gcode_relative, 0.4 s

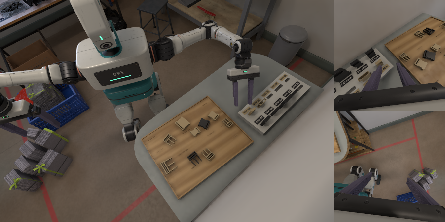R 330 -350 232, 0 0 -100, 0 -100 0, 128. L 372 541 81, 64 -8 -76, -15 -99 -1, 53. Base. Camera 746 157 833, -50 2 -87, 23 97 -11

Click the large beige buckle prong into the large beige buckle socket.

T2 G91 G1 X6.9 Y-41.7 Z1.1 A1.3 B8.5 C-14.5 S53.2
